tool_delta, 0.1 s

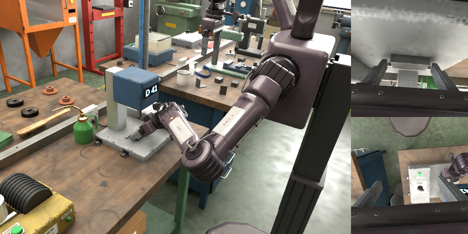R 164 307 1127, 0 100 0, -49 0 -87, 110. L -99 654 1017, -61 71 36, -51 0 -86, 86. Camera 704, 4 49 87, 100 -8 0

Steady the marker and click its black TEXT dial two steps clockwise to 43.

R487503515500500481460 L501499482
